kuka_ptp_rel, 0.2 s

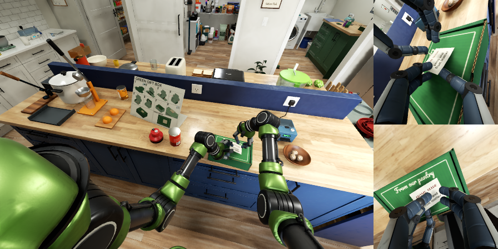R joints -13 43 63 33 -84 120, 719 -18 1036, 4 -2 -100, -26 -97 1, 15, tips 0 -17 146, 12 15 147, -12 15 147. L joints -9 16 92 31 -90 9, 680 32 1009, 77 -42 -48, -63 -35 -70, 13, tips 0 15 145, 12 -15 146, -12 -14 146. Torso joints 709. Base. Head 25 45. Camera 109 35 1718, 64 30 -71, 42 -91 0

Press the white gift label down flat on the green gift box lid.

R: PTP_REL {A1 -0.75, A2 0.84, A3 -3.24, A4 -0.05, A5 1.06, A6 0.23}
L: GRIP(13.4)
